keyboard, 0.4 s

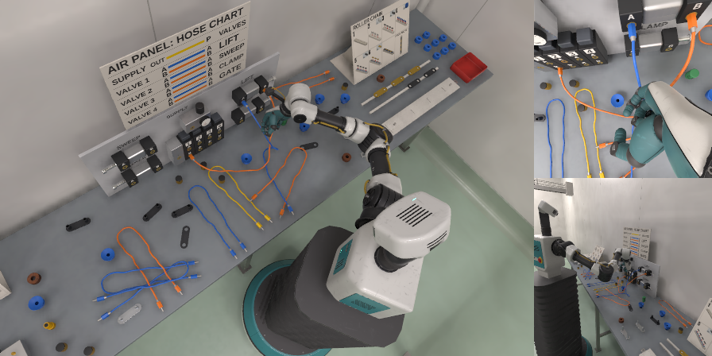R 122 1186 746, -35 70 -63, -21 60 77, 10, tips 18 29 106, 17 65 108, 6 43 74, -10 40 66, -21 39 59. Base. Camera 2301, 10 90 43, 99 -11 0

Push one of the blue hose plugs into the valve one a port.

> d16 f43 s43 i2 q23 j5
